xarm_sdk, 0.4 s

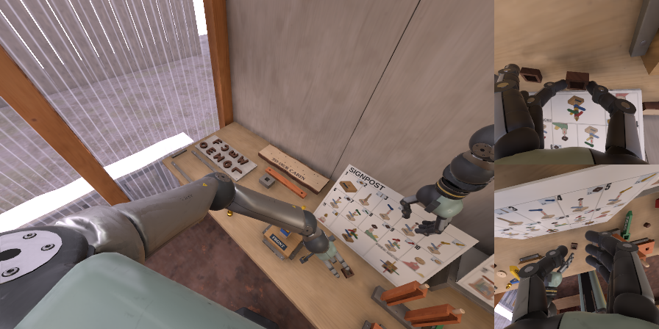R 583 -358 288, -3 -5 -100, -57 -82 6, 27, tips 0 -23 145, 23 22 146, 0 22 146, -23 22 147. L 501 -169 45, 34 -37 -87, 70 71 -3, 29, tips 0 24 144, 23 -88 140, 0 -22 146, -23 -87 141. Base. Camera 131 27 834, 64 26 -73, 37 -93 0
right.set_servo_cartesian([582.9, -357.7, 287.6, 176.4, -0.2, -34.9])
right.set_gripper_position(183)
right.move_thumb(0.0, -23.3, 144.9)
right.move_index(23.0, 21.8, 146.4)
right.move_middle(0.0, 21.5, 146.5)
right.move_ring(-23.0, 21.5, 146.6)
left.set_servo_cartesian([501.0, -168.5, 45.1, -178.2, 29.7, 136.2])
left.set_gripper_position(193)
left.move_thumb(0.0, 24.3, 144.5)
left.move_index(23.0, -88.3, 139.8)
left.move_middle(0.0, -22.0, 146.1)
left.move_ring(-23.0, -86.5, 140.8)
base.move(0.0, 0.0, 0.0)

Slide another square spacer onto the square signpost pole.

right.set_gripper_position(182)
right.move_thumb(0.0, -23.0, 144.8)
right.move_index(23.0, 21.9, 146.3)
right.move_middle(0.0, 22.0, 146.6)
right.move_ring(-23.0, 21.5, 146.4)
left.set_servo_cartesian([498.3, -166.0, 60.8, -178.1, 29.6, 136.2])
left.set_gripper_position(95)
left.move_thumb(0.0, 13.1, 140.8)
left.move_index(23.0, -79.8, 144.4)
left.move_middle(0.0, -6.0, 141.1)
left.move_ring(-23.0, -80.3, 144.4)
base.move(-0.1, 0.0, 0.0)
